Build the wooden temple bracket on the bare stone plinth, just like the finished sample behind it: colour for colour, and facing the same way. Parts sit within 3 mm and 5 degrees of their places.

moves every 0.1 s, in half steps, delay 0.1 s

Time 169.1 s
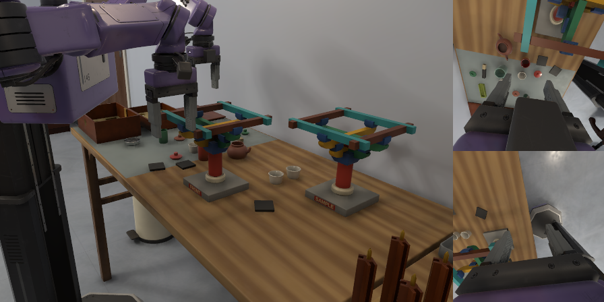C521 R472565441500600500418500443070e430512369 L483565548501600500418500443070e433484611

hold
R498500500 L498498500
hold
hold
hold
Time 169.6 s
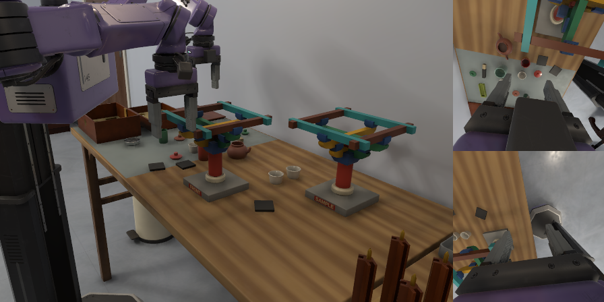C521 R472565441500600500418500443070e430512369 L483565548500600500418500443070e433483611

hold
hold
hold
hold
hold
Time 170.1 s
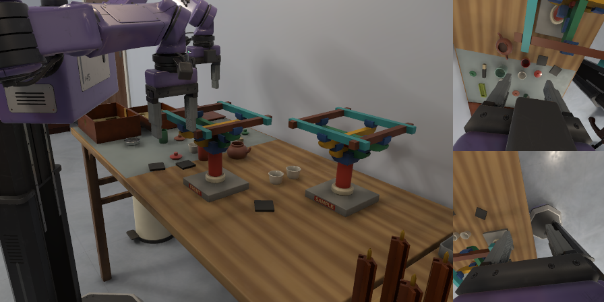C521 R472565441500600500418500443070e430512369 L483565548500600500418500443070e433483611

hold
hold
hold
hold
hold
